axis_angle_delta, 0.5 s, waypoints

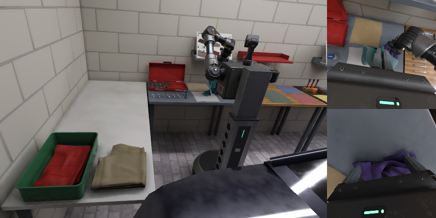R 627 -115 813, -3 2 -100, -58 -82 0, 110. L 521 23 1162, 65 -5 -76, -8 -100 0, 5. Base. Camera -1390 853 1626, 88 -13 -46, -11 -99 7

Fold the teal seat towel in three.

right position: 0.0 0.0 0.0
left position: 0.1 0.5 1.8; rotation: -0.07 -0.83 -0.55 1.6; gripper: 0.3
